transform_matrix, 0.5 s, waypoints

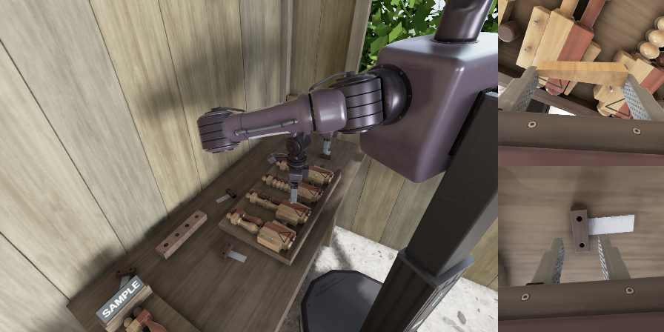R 541 -176 862, 1 0 -100, 58 -81 1, 38. L 301 188 922, 0 0 -100, 79 -61 0, 92. Base. Camera -259 608 1546, 74 -32 -59, -43 -90 -6
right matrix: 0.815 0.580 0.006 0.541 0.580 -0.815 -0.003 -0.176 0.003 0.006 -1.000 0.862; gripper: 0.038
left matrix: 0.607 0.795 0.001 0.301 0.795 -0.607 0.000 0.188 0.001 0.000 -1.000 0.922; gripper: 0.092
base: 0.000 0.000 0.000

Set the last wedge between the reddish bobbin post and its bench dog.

right matrix: 0.815 0.580 0.003 0.541 0.580 -0.815 0.009 -0.177 0.008 -0.006 -1.000 0.861
left matrix: -0.264 0.965 -0.001 0.379 0.965 0.264 0.002 0.093 0.003 -0.001 -1.000 0.912; gripper: 0.083
